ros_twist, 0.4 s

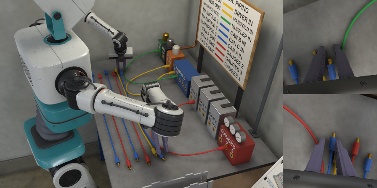R 323 -346 882, -5 -42 -91, -99 10 0, 23. L 484 321 868, 19 38 -90, 90 -45 0, 23. Base. Camera -178 -1025 1815, 40 68 -61, 86 -51 0

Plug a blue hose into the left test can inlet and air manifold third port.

right_twist: {linear: {x: -0.012, y: 0.000, z: -0.013}, angular: {x: 0.00, y: 0.00, z: 0.00}}
right_gripper: {position: 0.023}
left_twist: {linear: {x: -0.025, y: -0.040, z: 0.000}, angular: {x: 0.00, y: 0.00, z: 0.00}}
left_gripper: {position: 0.023}
cmd_vel: {linear: {x: 0.000, y: 0.000}, angular: {z: 0.000}}
